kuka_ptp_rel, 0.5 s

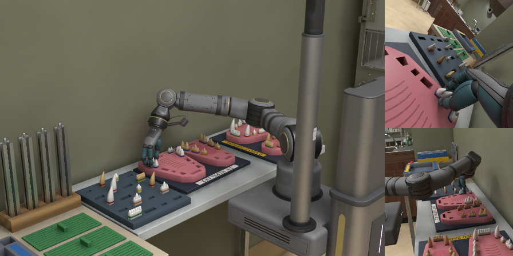R joints 31 90 97 77 -59 78 -61, 501 190 851, 0 1 -100, -26 97 1, 14, tips 13 24 105, 18 50 107, 3 51 105. Torso joints 474. Base. Camera -822 1307 1605, 67 -66 -34, -70 -71 0

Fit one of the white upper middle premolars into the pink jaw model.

PTP_REL {A1 0.06, A2 -1.62, A3 1.99, A4 0.03, A5 0.50, A6 1.37, A7 2.28}
GRIP(38.0)
SET_thumb({thumb_x -0.4, thumb_y -11.7, thumb_z 0.2})
SET_index({index_x 0.1, index_y 15.1, index_z -0.7})
SET_middle({middle_x -0.1, middle_y 13.1, middle_z 0.2})
SET_torso({t1 -0.9})
